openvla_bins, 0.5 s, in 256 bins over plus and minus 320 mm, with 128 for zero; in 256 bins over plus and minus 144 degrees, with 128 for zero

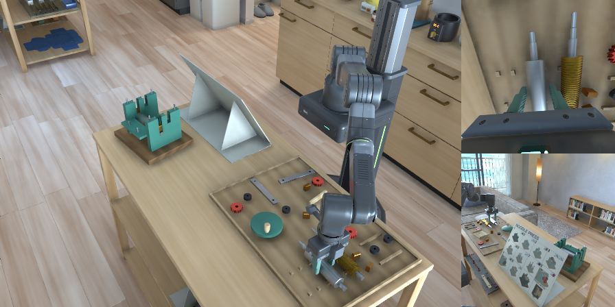R 262 314 1265, 0 78 63, 85 -33 42, 46. Base. Camera 1073, 0 -78 -63

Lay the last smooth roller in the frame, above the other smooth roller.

126 120 124 128 128 128 51 128 128 128
